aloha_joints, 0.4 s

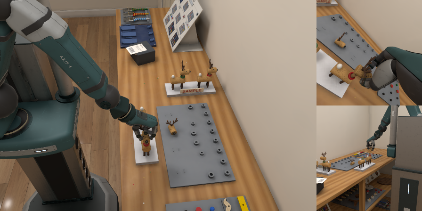R joints -83 17 135 -9 -7, 105 450 969, 7 1 -100, 3 100 1, 12, tips 15 27 124, 16 63 125, 6 45 64. Torso joints 673. Base. Camera 682 405 1707, -70 10 -71, 12 99 2
[-1.446, 0.295, 2.348, -0.162, -0.116, 0.12, 0.015, 0.027, 0.124, 0.016, 0.063, 0.125, 0.006, 0.045, 0.064, 0.673, 0.000, 0.000, 0.000]

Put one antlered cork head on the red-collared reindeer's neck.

[-1.452, 0.328, 2.332, -0.159, -0.166, 0.00, 0.016, 0.040, 0.121, 0.017, 0.051, 0.121, 0.006, 0.045, 0.063, 0.673, 0.000, 0.000, 0.000]
